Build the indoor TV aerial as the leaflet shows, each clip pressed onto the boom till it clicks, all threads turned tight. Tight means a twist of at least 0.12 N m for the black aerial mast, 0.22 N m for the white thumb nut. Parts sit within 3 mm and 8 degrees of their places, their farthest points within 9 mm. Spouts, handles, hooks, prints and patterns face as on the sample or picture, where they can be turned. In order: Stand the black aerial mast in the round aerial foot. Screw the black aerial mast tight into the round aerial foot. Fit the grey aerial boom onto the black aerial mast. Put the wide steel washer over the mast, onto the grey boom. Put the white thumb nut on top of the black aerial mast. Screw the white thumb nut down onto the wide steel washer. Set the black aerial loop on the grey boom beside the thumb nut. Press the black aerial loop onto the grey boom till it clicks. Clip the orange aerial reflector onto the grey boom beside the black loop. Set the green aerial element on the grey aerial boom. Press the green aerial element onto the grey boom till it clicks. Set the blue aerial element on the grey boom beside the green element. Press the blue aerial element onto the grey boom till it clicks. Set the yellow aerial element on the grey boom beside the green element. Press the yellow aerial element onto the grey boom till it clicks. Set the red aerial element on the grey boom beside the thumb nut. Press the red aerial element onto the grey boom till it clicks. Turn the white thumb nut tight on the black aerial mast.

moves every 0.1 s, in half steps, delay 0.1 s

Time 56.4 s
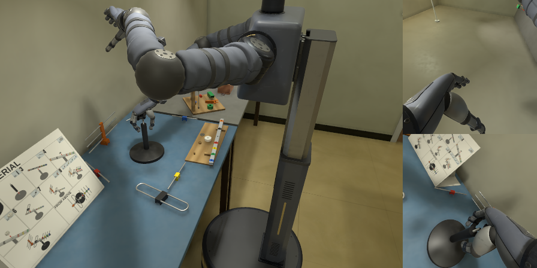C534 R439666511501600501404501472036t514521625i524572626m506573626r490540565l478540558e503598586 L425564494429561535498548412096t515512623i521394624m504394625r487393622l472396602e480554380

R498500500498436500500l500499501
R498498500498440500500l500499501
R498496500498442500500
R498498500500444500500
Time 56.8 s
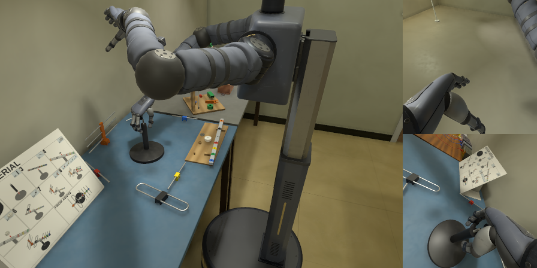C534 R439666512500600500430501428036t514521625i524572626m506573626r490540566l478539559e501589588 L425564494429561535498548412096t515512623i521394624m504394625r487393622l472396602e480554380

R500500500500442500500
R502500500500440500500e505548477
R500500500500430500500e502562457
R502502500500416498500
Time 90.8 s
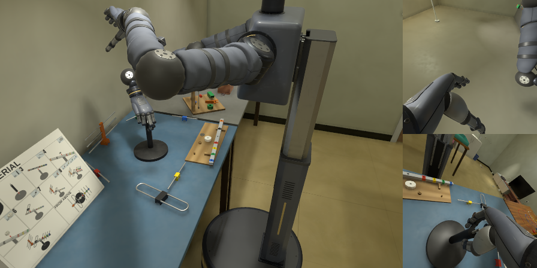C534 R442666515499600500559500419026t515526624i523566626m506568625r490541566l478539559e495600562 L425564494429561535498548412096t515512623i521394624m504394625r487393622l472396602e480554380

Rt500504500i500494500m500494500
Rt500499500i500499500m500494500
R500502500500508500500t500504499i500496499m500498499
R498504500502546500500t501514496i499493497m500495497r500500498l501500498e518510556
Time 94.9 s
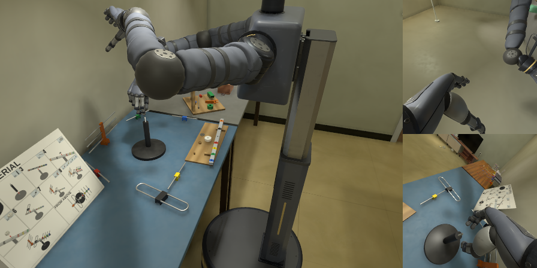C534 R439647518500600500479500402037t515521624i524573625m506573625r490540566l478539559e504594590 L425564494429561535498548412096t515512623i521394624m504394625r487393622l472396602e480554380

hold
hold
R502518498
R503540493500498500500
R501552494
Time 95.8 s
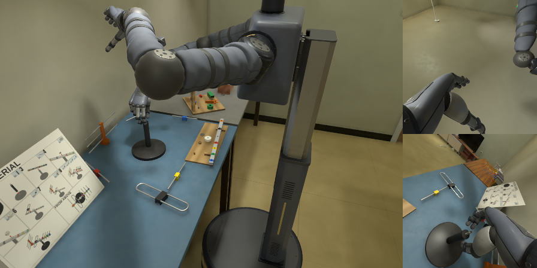C534 R440659517500600500480500402037t515521624i524573625m506573625r490540566l478539559e505601587 L425564494429561535498548412096t515512623i521394624m504394625r487393622l472396602e480554380

R500530500t500505500m500495500
R500516500t500505500i500495500m500495500
R500506500t500504500i500495500m500495500
Rt500504500m500495500
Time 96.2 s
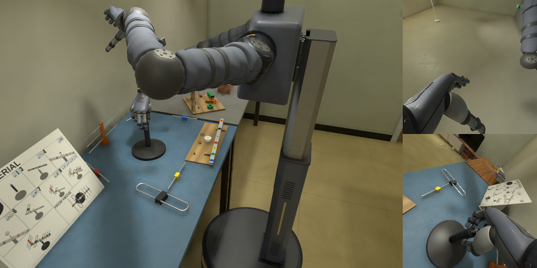C534 R439666517500600500480500402027t515526624i524568625m506567625r490540566l478539559e506604585 L425564494429561535498548412096t515512623i521394624m504394625r487393622l472396602e480554380

Rt500504500i500495500m500495500
Rt500504500i500495500m500499500
Rt500499500i499495500
Rt500506498i499498499m500496498
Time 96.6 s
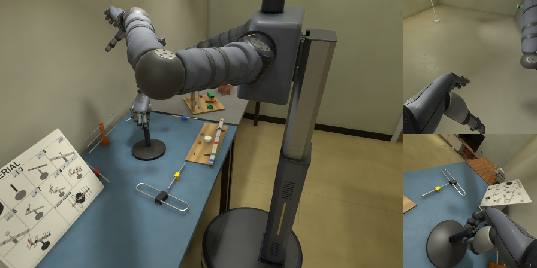C534 R439666517500600500480500402020t515529625i524563626m506564626r490540566l478539559e506604585 L425564494429561535498548412096t515512623i521394624m504394625r487393622l472396602e480554380

Rt501513496i498496498m500492497r500500497l501500498
Rt501516496i499495498m500492497
Rt501514496i499494498r500500497l501501497
R500500502500502500500t501515496i499493498m499492497r500500497
R500500502500528500500m499491497r500500497l501500498e507492519
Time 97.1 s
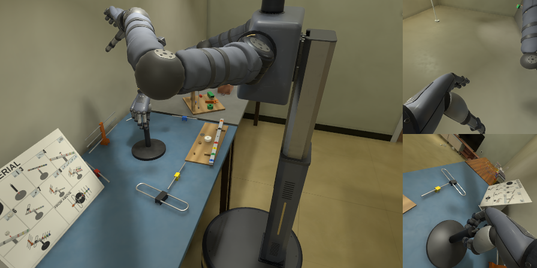C534 R439666517500600500480500402018t515530624i524563625m507563625r490540563l479540557e506604585 L425564494429561535498548412096t515512623i521394624m504394625r487393622l472396602e480554380

R500502502500558500500r500500497l500500498
R500504502500574500500r500500497l500500498e529516530
R502504500500580500500t505517495i499493498m500489496l500500498e540552512
R500506500500584500500t508519494i499492498m500488495r500501497l500501498e543572492
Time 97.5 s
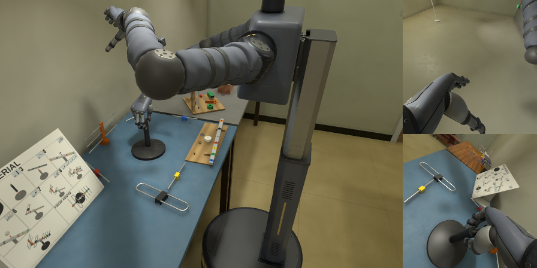C534 R439666517500600500448500415016t511531624i524561625m506563626r490540560l479540554e509604590 L425564494429561535498548412096t515512623i521394624m504394625r487393622l472396602e480554379

R498504500500572500500t511521493i498492497m499486494l500501498
R500504500500542500500t512521493l500501498
Rt514521493i497491497r500501499
Rt514521493m500490495l500501499
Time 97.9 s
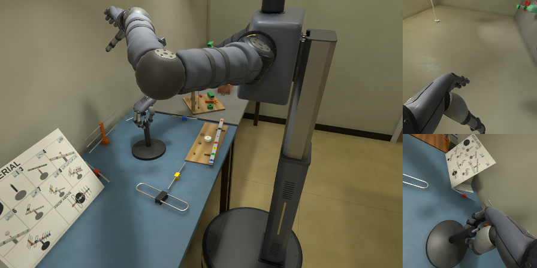C534 R439666517500600500414499448014t508532623i524562625m506561625r490541557l478541552e515615589 L425564494429561535498548412096t515512623i521394624m504394625r487393622l472396602e480554380

hold
Ri497488496m500491496r499501499
hold
R500502498t508513497i498492498m500495498r500501500
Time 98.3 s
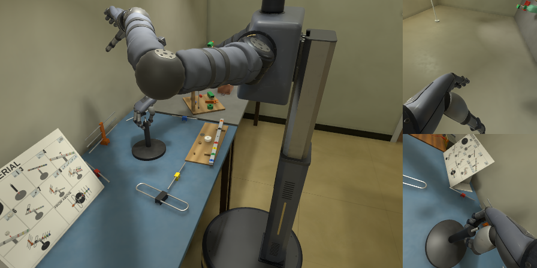C534 R439666517499600500414499449014t510532623i524563625m506560625r490542556l478542551e515615589 L425564494429561535498548412096t515512623i521394624m504394625r487393622l472396602e480554380

R500498498t501502500i500499500m500499500r501500500
Rt500499500i500501500m500501500
R500498500t500498500i500502500m500503500r500499500
R502498500t501497500i500504500m500504500
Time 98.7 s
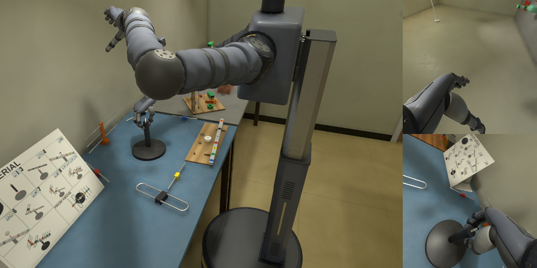C534 R439666517500600500414500449018t510530624i525564626m506561625r491542556l478542551e515615588 L425564494429561535498548412096t515512623i521394624m504394625r487393622l472396602e480554380

Rt501494500i500506500m500508500r500499502l500499501
R500492500t502494500r500499502l501498502
R500476500t503496500r500499506l500499502
R500458500t503499500r500499504l501498505
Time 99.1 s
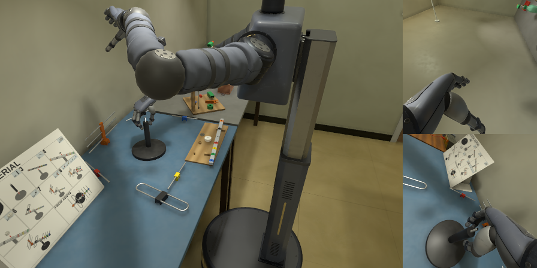C534 R439664517500600500414500449030t511524624i524570626m506569625r491541558l478541552e515615589 L425564494429561535498548412096t515512623i521394624m504394625r487393622l472396602e480554380

R500444500t503500500l500500504
R502436502500498502500i499500499r500500502l500499503
R508432501499490504500l500500502
R519440503499480508500t501500501m500501500r500500502
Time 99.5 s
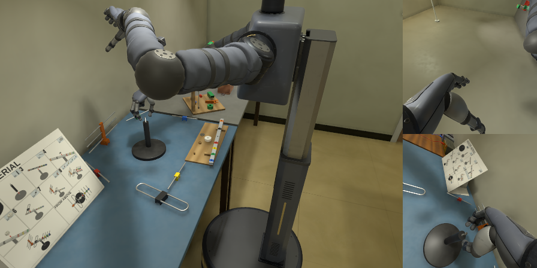C534 R440652517499600500415499448031t514524624i524570625m506570625r491540562l478540557e513611591 L425564494429561535498548412096t515512623i521394624m504394625r487393622l472396602e480554380

R531456505498472510500r500500502l500500502
R541470506498468512500
R546480507498466514500r499500502
R548486509498464514500l501500501
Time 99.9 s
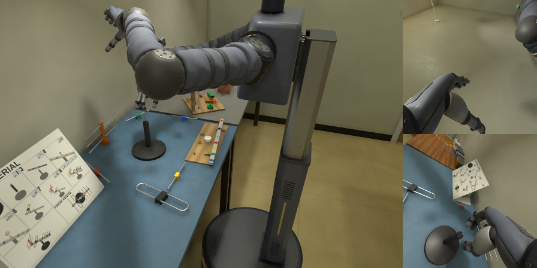C534 R446643518490599498428491431032t515524625i524570625m506570625r491540565l478540559e517607598 L425564494429561535498548412096t515512623i521394624m504394625r487393622l472396602e480554380

R550492511496464513500
R550498511496466513500
R550506511498466512500
R550510511498466512500
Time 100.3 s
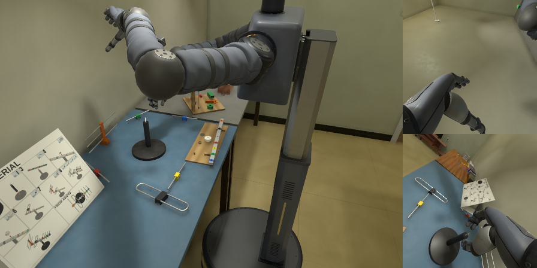C534 R457642520481598492450483415032t515524625i524570625m506570625r490540566l479540559e525605606 L425564494429561535498548412096t515512623i521394624m504394625r487393622l472396602e480554380

R548514511498466512500
R548518511498466514500
R546520509498464514500
R546522509498464512500
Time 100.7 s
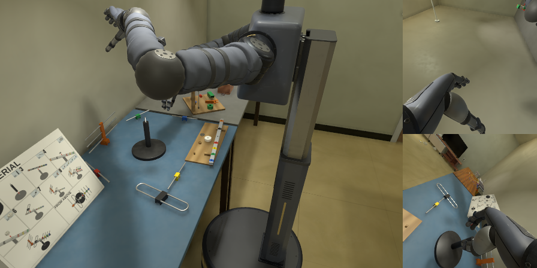C534 R467645522473595485475478406032t515524625i524570625m506570625r490540566l479540559e534605613 L425564494429561535498548412096t515512623i521394624m504394625r487393622l472396602e480554380

R544524508498466512500e529496516
R544526508496466513500
R544526508496464515500
R544528508498464514500
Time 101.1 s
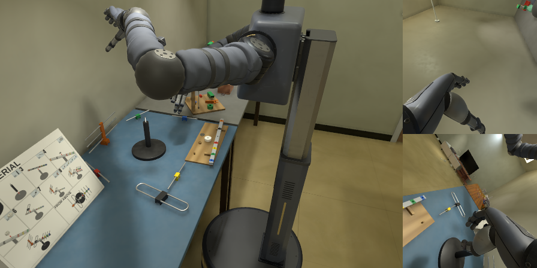C534 R476650523469592475502474403032t515524625i524570625m506570625r490540566l479540559e541604616 L425564494429561535498548412096t515512623i521394624m504394625r487393622l472396602e480554380

R542528508498466514500
R541526506498466514500
R541526504498464514500
R539528504498464514500
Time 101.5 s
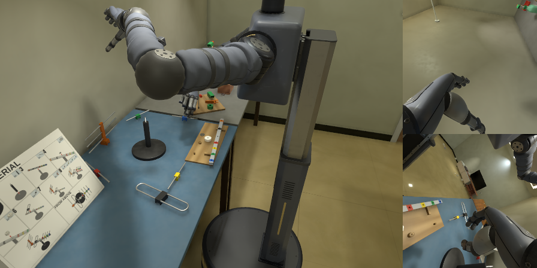C534 R485656524467588466529475408032t515524625i524570625m506570625r490540566l479540559e547607617 L425564494429561535498548412096t515512623i521394624m504394625r487393622l472396602e480554380

R541530506498466514500
R541528506498466514500
R541528504498464512500
R539528504498464512500
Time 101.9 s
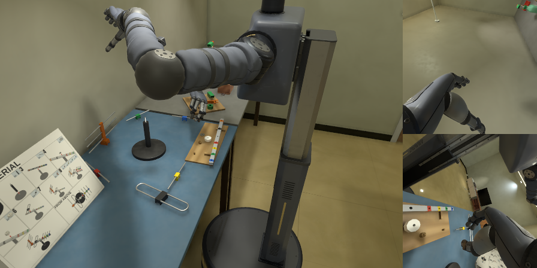C534 R494662525468584456554478419032t515524625i524570625m506570625r490540566l479540559e551610616 L425564494429561535498548412096t515512623i521394624m504394625r487393622l472396602e480554380

R539528504498466514500e502504498
R539530504498466514500
R539530504498466514500
R541530502498466512500
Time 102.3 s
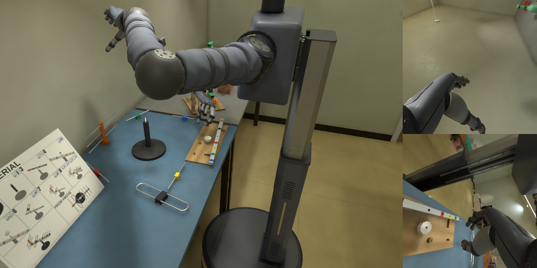C534 R503668526472580446575484436032t515524625i524570625m506570625r490540566l479540559e552611616 L425564494429561535498548412096t515512623i521394624m504394625r487393622l472396602e480554380

R539528502498466512500
R539530502498466514500
R537532503498466514500
R535530503498466512500
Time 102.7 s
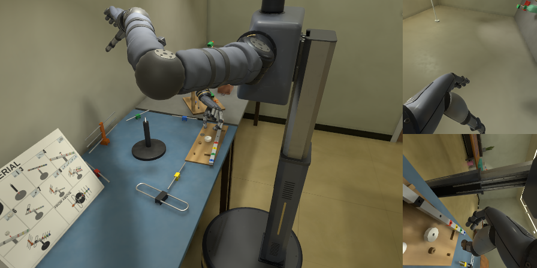C534 R512674526478576439590492458032t515524625i524570625m506570625r490540566l479540559e552614614 L425564494429561535498548412096t515512623i521394624m504394625r487393622l472396602e480554380

R529526504500470510500
R525524502500476510500
R519520503499482508500
R512514502499486504500
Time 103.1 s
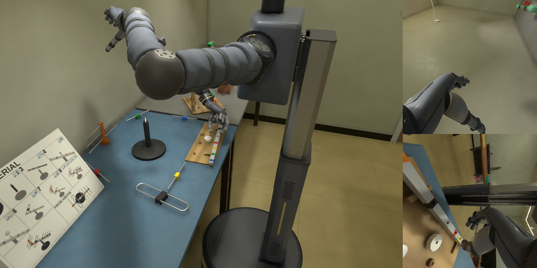C534 R518680526485574434597499477032t515524625i524570625m506570625r490540566l479540559e552616613 L425564494429561535498548412096t515512623i521394624m504394625r487393622l472396602e480554380

R506506501
hold
hold
R497518490500502502500
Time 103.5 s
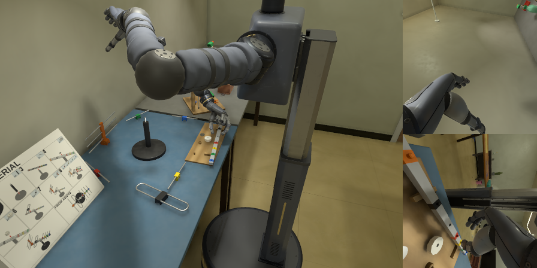C534 R519681527488573433598500482032t515524625i524570625m506570625r490540566l479540559e551616612 L425564494429561535498548412096t515512623i521394624m504394625r487393622l472396602e480554380

R493536481e485516484
R495542481
R494538485t500505500i500498501m500496500
R498532488t500506500i500497501m500495500
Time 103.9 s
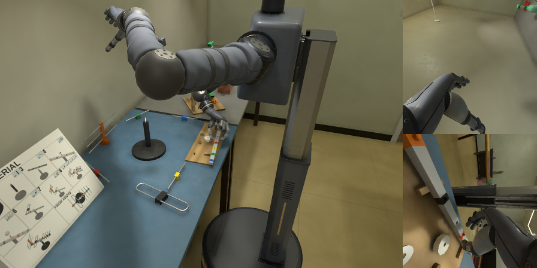C534 R518688523486573433598501481031t515524625i524570625m506570625r490540566l479540559e549619609 L425564494429561535498548412096t515512623i521394624m504394625r487393622l472396602e480554380

R500524490t500506500i500496500
R501514496t500505500i500494500m500495500
Rt500505500i500494500m500495500
Rt500505500i500495500m500495500
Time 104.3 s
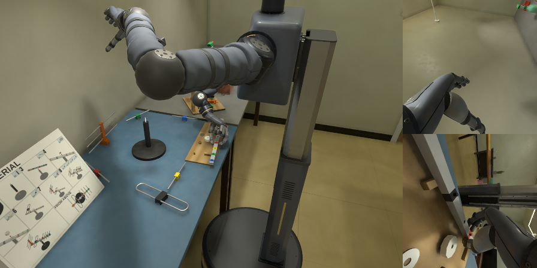C534 R518692522486573433598501481019t515531625i524565626m506564625r490540566l479540559e548622607 L425564494429561535498548412096t515512623i521394624m504394625r487393622l472396602e480554380

Rt500505500i500494500m500495500
Rt500502499i500498499m500499499
Rt501510497i499495499m500496498r500501499l500500499
Rt502519493i499492497m500493496r500500497l500500497
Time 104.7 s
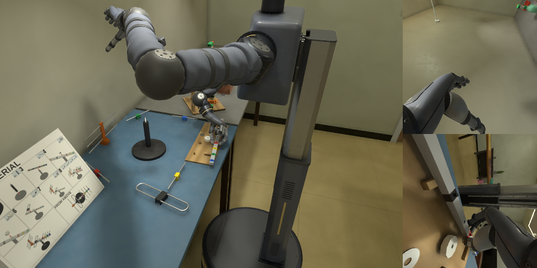C534 R518692522486573433598501481015t515532625i524562626m506562626r490540566l479540559e548622607 L425564494429561535498548412096t515512623i521394624m504394625r487393622l472396602e480554380

Rt502523491i498489496m500490495
Rm500490496r500500497
Ri498489496m499489496r500500497l501501498
R500496498t502521492l501501498
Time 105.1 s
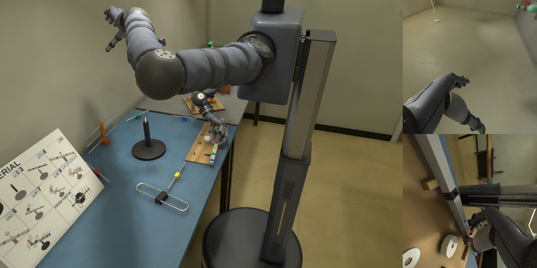C534 R518692522486573433598501481012t515534624i523561625m507562625r490540562l478540557e548622607 L425564494429561535498548412096t515512623i521394624m504394625r487393622l472396602e480554380

R500482498500502500500r500500497l501501498
R496462501500506500500r500501497l500500498
R488448500500516500500
R478442499500526500500r500501497l500500498
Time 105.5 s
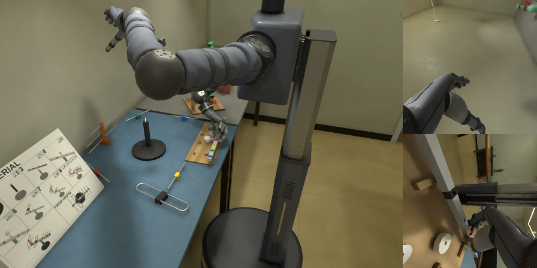C534 R517687521484573434597501478012t515534624i524561625m506561625r490540559l479541554e549621608 L425564494429561535498548412096t515512623i521394624m504394625r487393622l472396602e480554380

R467438499500532500500
R459438498500536500500
R453438497500536500500r500501499l500501499e507474519
R451440497500536500500e503476518
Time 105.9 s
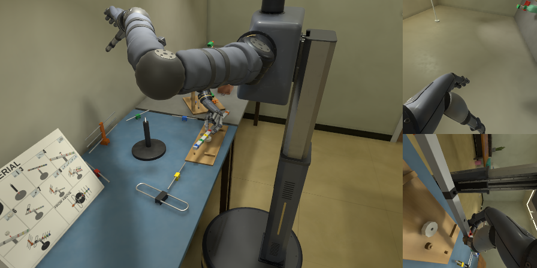C534 R509674521469573440589501455012t516534624i524561625m506561625r490541557l478541552e553616613 L425564494429561535498548412096t515512623i521394624m504394625r487393622l472396602e480554380

R449442498500536500500e502480514
R449444498498538500500r500502499e500482512
R447446500498538500500
R443450500500536500500
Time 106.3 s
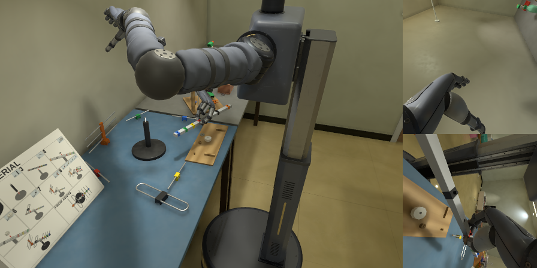C534 R497662521453573450573500432012t516534624i524561625m506561625r490543556l478542551e553611616 L425564494429561535498548412096t515512623i521394624m504394625r487393622l472396602e480554380

R439452499500536500500
R439454499500536500500
R437456499500538500500
R435460500500538500500
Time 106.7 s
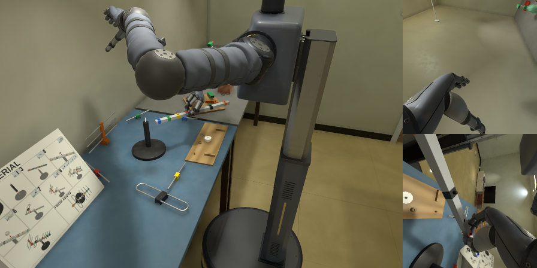C534 R484651522442574465552501415012t516534624i524561625m506561625r490543556l478542551e549609617 L425564494429561535498548412096t515512623i521394624m504394625r487393622l472396602e480554380

R434464502500536500500
R430468502500536500500
R428472503500538500500
R428476503500538500500
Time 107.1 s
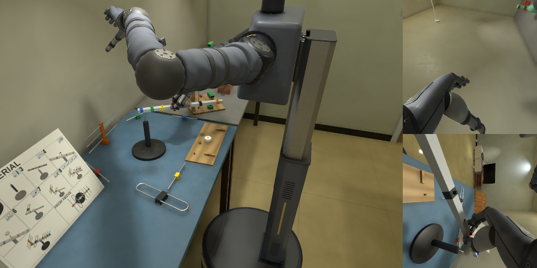C534 R468644523435574482527500404012t516534624i524561625m506561625r490543556l478542551e543609614 L425564494429561535498548412096t515512623i521394624m504394625r487393622l472396602e480554380

R426484503500538500500
R424490503500538500500
R425498501500536500500
R425506499500536502500
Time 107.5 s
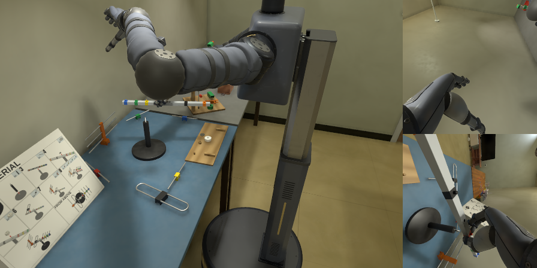C534 R452641524432574500500500400012t516534624i524561625m506561625r490543556l478542551e535612608 L425564494429561535498548412096t515512623i521394624m504394625r487393622l472396602e480554380

R427516497502536500500
R430524492502536500500t501521492l500500499
R440530491500534500500
R452534489500528500500
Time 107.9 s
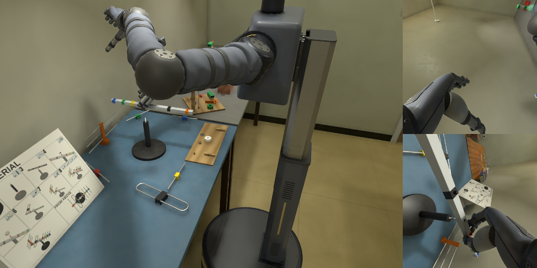C534 R436645524435574518474501404012t515534624i524561625m506561625r490543556l478542551e527619597 L425564494429561535498548412096t515512623i521394624m504394625r487393622l472396602e480554380

R464528491500522500500
R477524493500516500500
R487514496
hold
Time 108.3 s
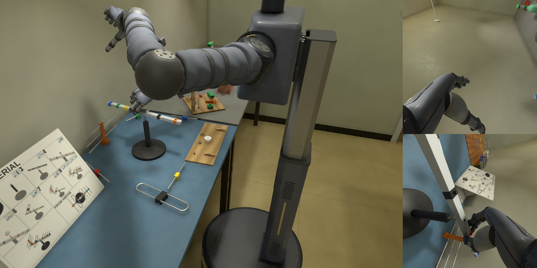C534 R429650522439574528459501409012t515534624i524561625m506561625r490543556l478542551e523624587 L425564494429561535498548412096t515512623i521394624m504394625r487393622l472396602e480554380

R502500500500500500500
hold
hold
R500506498500498498500
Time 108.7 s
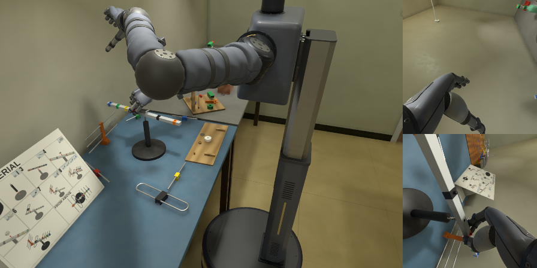C534 R429650522439574528459501409012t515534624i523561625m506561625r490543556l478542551e523624586 L425564494429561535498548412096t515512623i521394624m504394625r487393622l472396602e480554380

R497512496497496496500
R497512496
R498512500
R502516500
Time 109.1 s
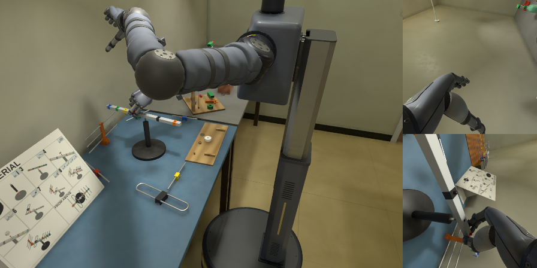C534 R428653522439575526461500408012t515534624i523561625m506561625r490543556l478542551e523624586 L425564494429561535498548412096t515512623i521394624m504394625r487393622l472396602e480554380

R502522500
R502524500
R500524500
R500514500
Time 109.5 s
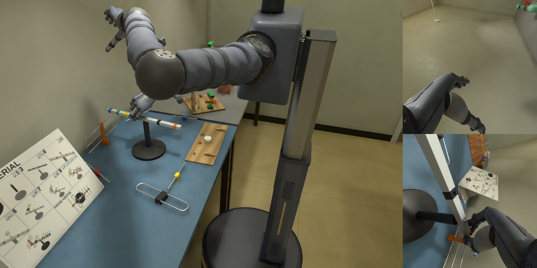C534 R428657522439575526461500408012t515534624i523561625m506561625r490543556l478542551e524626585 L425564494429561535498548412096t515512623i521394624m504394625r487393622l472396602e480554380

hold
hold
R500502500t500511497i499494498m500495498
Rt499500500i500499500m500499500
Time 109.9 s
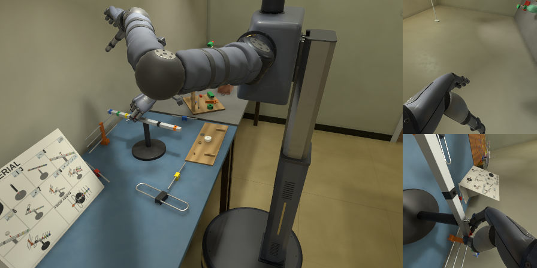C534 R428659522439575526461500408012t515534624i523561625m506561625r490543556l478542551e524626585 L425564494429561535498548412096t515512623i521394624m504394625r487393622l472396602e480554380

Rt500499500i500502500m500501500
Rt500498500i500503500m500503500
Rt500497500i500504500m500504500
R502496500t500492500i500507500m500508500r500499502l500499501
